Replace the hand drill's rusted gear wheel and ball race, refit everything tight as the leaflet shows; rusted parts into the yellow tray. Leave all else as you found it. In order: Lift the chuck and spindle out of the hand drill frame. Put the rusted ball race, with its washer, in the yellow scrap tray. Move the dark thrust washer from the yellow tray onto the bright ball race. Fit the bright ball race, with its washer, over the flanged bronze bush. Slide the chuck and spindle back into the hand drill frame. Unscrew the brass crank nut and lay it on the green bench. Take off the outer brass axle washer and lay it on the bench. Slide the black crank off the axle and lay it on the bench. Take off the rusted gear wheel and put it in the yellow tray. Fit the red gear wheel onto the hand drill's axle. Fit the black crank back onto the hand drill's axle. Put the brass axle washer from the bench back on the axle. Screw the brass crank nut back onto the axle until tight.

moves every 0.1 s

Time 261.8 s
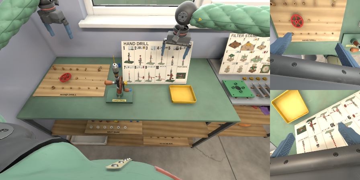C553 R558610388500600500403500525110e659543311 L400593409500600500597500475110e336587313

R501499499 L501498498
R501497499 L501496498
R501493498e496498504 L501493499e505499506
R501487498e496492504 L500487499e505493506
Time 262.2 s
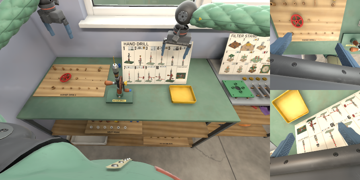C553 R559610388500600500403500525110e659544311 L401592409500600500597500475110e336588313

R501482498e496486505 L500481498e505488505
R500478498e495482505 L501477497e505485506
R500473499e495480505 L501473498e506483508
R501474499e496483505 L500474499e507485508
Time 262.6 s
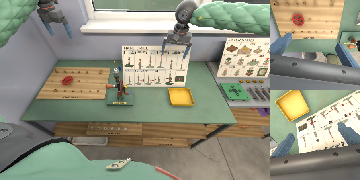C553 R558608388500600500403500525110e659543311 L400591409500600500597500475110e336588313

R501476499e496482505 L501476499e506484507
R501477499e496481505 L501477498e505483506
R501478499e496482505 L500477498e505484506
R501478498e496483505 L500477498e505484506
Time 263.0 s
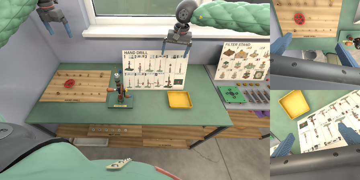C553 R558608388500600500403500525110e659542310 L400591409500600500597500475110e336587313

R500479498e496483505 L501479498e505484506
R500477499e495482505 L501477498e506484506
R501477499e495482505 L501476498e506484507
R501478498e496483505 L501478498e506484506
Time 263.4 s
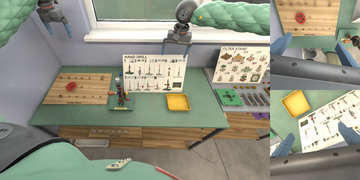C553 R558608388500600500403500525110e659543310 L401591409500600500597500475110e336588313

R501478498e496482505 L500478499e505483506
R501476498e495481505 L500476498e506483507
R501478499e495482505 L501477498e506484507
R501479498e495483505 L501478498e506485507
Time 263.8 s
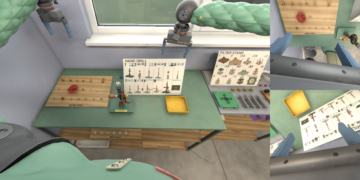C553 R559608388500600500403500525110e659542310 L400591409500600500597500475110e336587313

R500479498e495483505 L501478498e506485507
R501479499e495484505 L500478498e506485507
R501479499e495484505 L501479498e506485507
R501479498e495483505 L501479498e506485507
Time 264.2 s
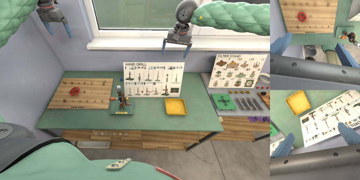C553 R558608388500600500403500525110e659543310 L401591409500600500597500475110e336588313

R501480498e495483505 L501480498e506485506
R501485498e495486506 L500484498e505487505
R501491498e495493506 L501490498e505493505
hold
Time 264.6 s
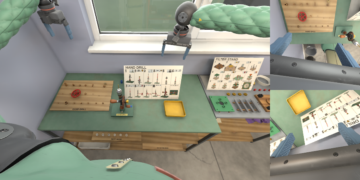C553 R559610387500600500403500525110e659543310 L401593409500600500597500475110e335588312

hold
L500498499
hold
hold
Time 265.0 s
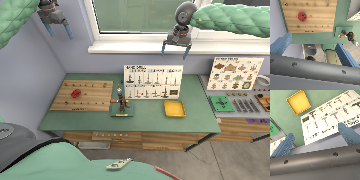C553 R559610387500600500403500525110e659543310 L400593409500600500597500475110e335587312

B499498500
B493490502
R501498498 B484478504
B477467506
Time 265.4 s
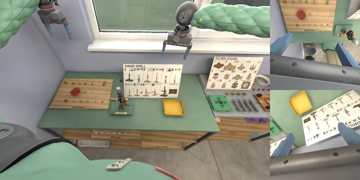C554 R559611386501600499403501525110e662543307 L401594407500600499597499475110e337587309

B471458508
B467453509
B467453509
B469456507
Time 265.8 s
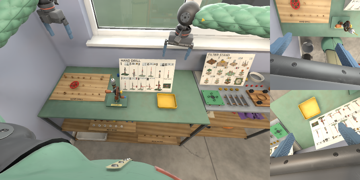C553 R559609386500600501403500525110e659543311 L401591407500600501597501475110e333587315

B475464506
B483476504
B492488502
hold
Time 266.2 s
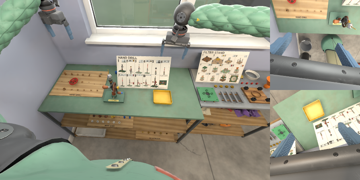C553 R557611390500600500403500525110e656544314 L399593411500600500597500475110e334588315

hold
hold
hold
hold
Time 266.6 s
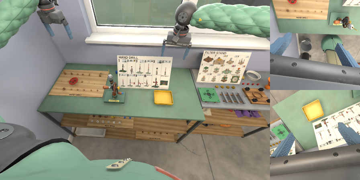C553 R559610387501600500403501525110e660543309 L401593408500600500597500475110e336587311

hold
hold
hold
hold
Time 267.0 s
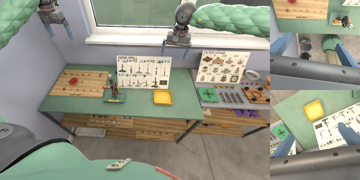C553 R558610388500600500403500525110e658543311 L400593409500600500597500475110e335588313

hold
R487507498496505505460
R474516498493509510460
R468522500491511511460
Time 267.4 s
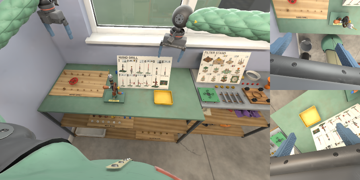C553 R551615388492599493406494533091e657547313 L401593409500600500597500475110e335587312

R467522502491511512460
R466522502491512512479 L501499499
R466520502491511512500e480530516
R466520501491511512500e481530514
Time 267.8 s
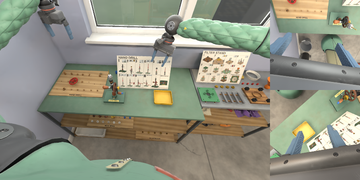C553 R536625389473595482414485549059e651560318 L401593409500600500597500475110e335588312

R468519501491511512500
R468519500491511512500
R468518501491511512500
R468519502491511512500
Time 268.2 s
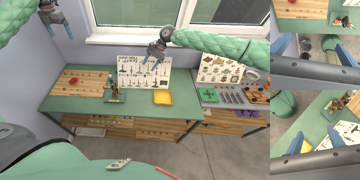C553 R523633390454586476427480565059e646572321 L401593408500600500597500475110e336587312

R469519502491511512500
R469517503491512512500
R469517503491512513500e481536504 L502501496500501500460
R470517503491511513500 L511515487500505500460e496492497
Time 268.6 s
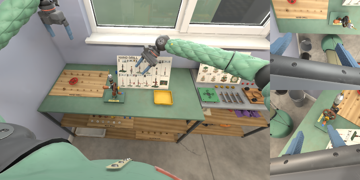C553 R509641392436572474443478579059e640586322 L402594408500600500597500474110e336587311

R471517502491511512500 L521531477500509500460e488482488
R471516502491511512500 L526539472501511500460e490487488
R472515503491511512500 L526540471500512500460
R471516503491511512500 L527542471500513500472
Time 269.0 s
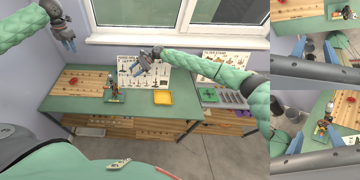C553 R497649394421557476459481589059e634601321 L412611397499600500591501458036e330581305

R472516504491511512500 L526542472500513499500
R472515505491511513500 L526542472500514499500
R472516504491511513500 L526542472500516500500
R474515504491511512500 L527540472500517500500
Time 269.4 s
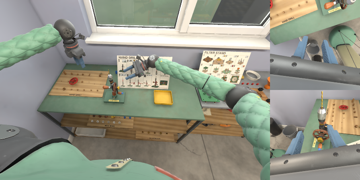C553 R486655396411541482474487596059e626617318 L421627388499600500582500442036e329584302

R474514504491511512500 L528540472500518499500
R474514504491511512500 L529538473500514500500
R476514504491510511500 L528535475500510500500
R486508502494506507500 L519521484
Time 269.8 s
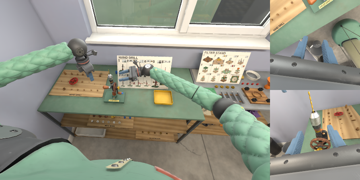C553 R475662398403523491491498600059e617633313 L433644377500600500568500427036e332592302

R495501500498503503500
hold
hold
hold
R501498499
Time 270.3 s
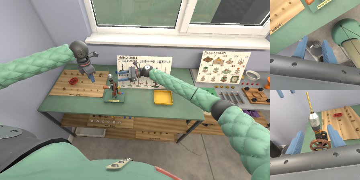C553 R474663398402520493493500600059e615635311 L435646376500600500567500426036e332593302

R501497499 L501498498
R502496498 L502497497
hold
L501497498
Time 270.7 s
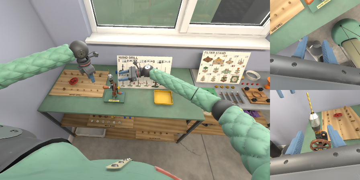C553 R474662398402520493493500600059e616634311 L435646375500600500567500426036e332593302

hold
hold
R484502497e483501508
R468505496
R461503495
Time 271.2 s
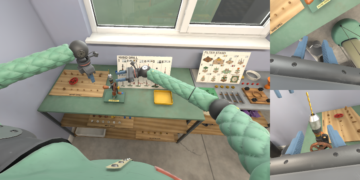C553 R467663398402520493493500600059e611635313 L435646375500600500567500426036e332593302

R466500497
R475499497
R484498497
R493498498
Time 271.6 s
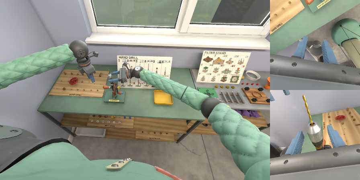C553 R456664397402520493493500600059e604636316 L435646375500600500567500426036e333593302

R498498498
hold
R501499498500500500460
R500498499500500500460
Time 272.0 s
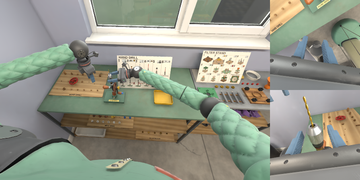C553 R455664397402520493493500600056e603636316 L435646375500600500567500426036e332593302

R500498499501500500460
R501498499501500500466
R501497498
R501491498
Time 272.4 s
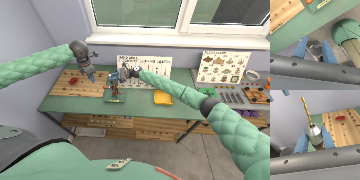C553 R455664397402520494493500600032e603636316 L435646375500600500567500426036e332593302

R501482498
R501470498
R501462498
R501458499e504477514
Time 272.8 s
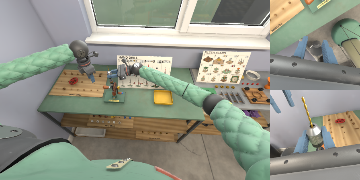C553 R455654396402521494493499600032e607631318 L435646375500600500567500426036e332593302

R503457498
R513463494
R525473489
R539480484
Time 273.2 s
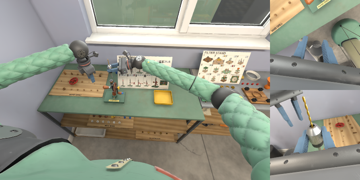C553 R460639395402521494494500600032e616622320 L435646375500600500567500426036e333593302

R547487480
R550491478
R549493478
R549493479e536498476
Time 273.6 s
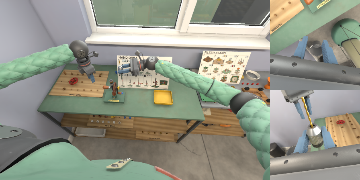C553 R480635387402521494494499600032e633621311 L435646375500600500567500426036e332593302

R550493479e536496475
R549492479e534496474
R550493479
R551492479
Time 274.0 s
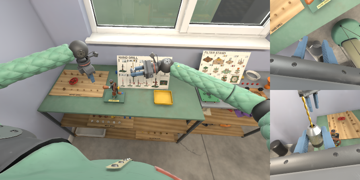C553 R501633379402521494494499600032e651618298 L435646375500600500567500426036e332593302

R550493479 L503500501
R549493479 L516508512
R549493479e528493469 L530518525
R551493480e529490467 L539524534501501500500
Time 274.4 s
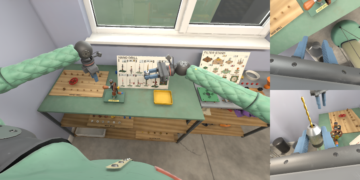C553 R521630371402521494494499600032e665615285 L441650381500600500567500426036e338602309

R551493480 L539524535
R550493479 L539524533
R546492479 L536521530
R528494485 L523512517
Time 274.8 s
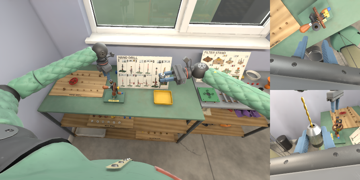C553 R541628362402521494494500600032e676611268 L456660395500600500567500425036e354618320

R510497493
R499498498
L498499499500500500500
hold
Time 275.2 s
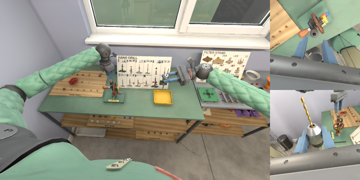C553 R543628361402520493493499600032e677610266 L458662397500600500567500425036e356619322

hold
hold
R501499498
R501499498
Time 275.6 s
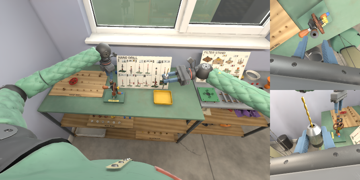C553 R543628361402520494493500600032e677610266 L458662397500600500567500425036e357619322

hold
hold
L499511500
L499522500
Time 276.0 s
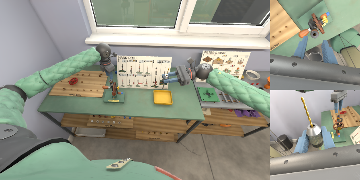C553 R543628361402520494493500600032e677610266 L458663397500600500567500425036e357620322

L500522499
L501515499
L501510499
L500508499
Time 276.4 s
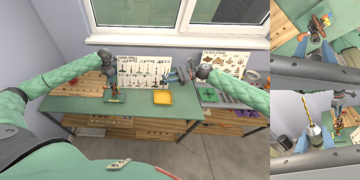C553 R543628361402520494493500600032e677610266 L457671397500600500567500425036e357622320

L500504499
hold
hold
L501499498500500500464
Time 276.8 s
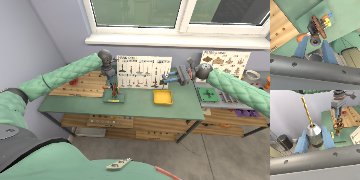C553 R543628361402520494493500600032e677610266 L457673398500600500567500425036e357623320

hold
hold
L500498499
hold
